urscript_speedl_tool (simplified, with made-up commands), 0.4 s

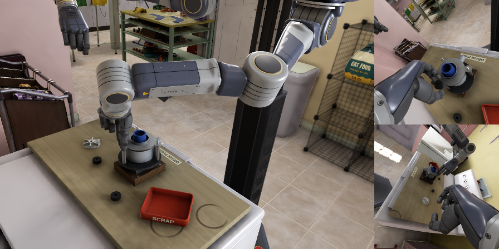R -312 294 927, 0 100 0, 53 0 -85, 16, tips 17 25 107, 17 68 108, 6 43 74, -10 40 66, -22 39 60. L -134 424 640, 0 100 0, 24 0 -97, 28, tips 15 -25 124, 24 -68 126, 6 -68 125, -10 -40 66, -22 -39 59. Base. Camera 567, 4 49 87, 100 -7 0

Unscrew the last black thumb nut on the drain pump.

right: speedl(in_tool([0.001, 0.000, -0.001, 0.00, 0.00, 0.00]), a=5)
right: rq_move(214)
right: set_thumb([0.000, 0.000, 0.000])
right: set_index([0.000, 0.000, 0.000])
right: set_middle([0.000, 0.000, 0.000])
right: set_ring([0.000, 0.000, 0.000])
right: set_little([0.000, 0.000, 0.000])
left: speedl(in_tool([0.000, -0.001, -0.001, 0.01, 0.00, 0.25]), a=5)
left: rq_move(181)
left: set_thumb([0.000, 0.000, 0.000])
left: set_index([0.000, 0.000, 0.000])
left: set_middle([0.000, 0.000, 0.000])
left: set_ring([0.000, 0.000, 0.000])
left: set_little([0.000, 0.000, 0.000])
set_base([0.000, 0.000, 0.000])
